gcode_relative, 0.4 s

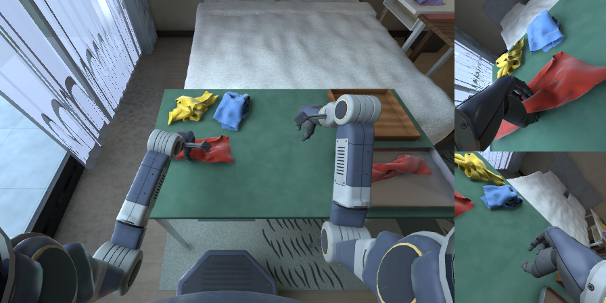R 496 -245 933, 0 0 -100, 99 14 0, 15, tips 15 26 125, 15 68 125, 7 44 74, -10 40 66, -21 39 60. L 497 139 815, 0 0 -100, -100 7 0, 31, tips 15 -22 124, 21 -67 125, 4 -69 125, -13 -67 122, -28 -67 109. Base. Head 0 57. Camera 71 -1 1452, 56 0 -83, 0 -100 0

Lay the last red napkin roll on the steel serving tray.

T1 G91 G1 X0.0 Y0.0 Z0.0 A0.0 B0.0 C0.0 S14.9
T2 G91 G1 X0.0 Y0.0 Z0.0 A0.0 B0.0 C0.0 S16.9
T2 M100 (thumb) 0.1 -5.9 0.2
T2 M100 (index) 0.0 6.0 0.1
T2 M100 (middle) 0.0 5.1 0.5
T2 M100 (ring) 0.0 7.6 0.1
T2 M100 (little) 0.3 6.3 0.0
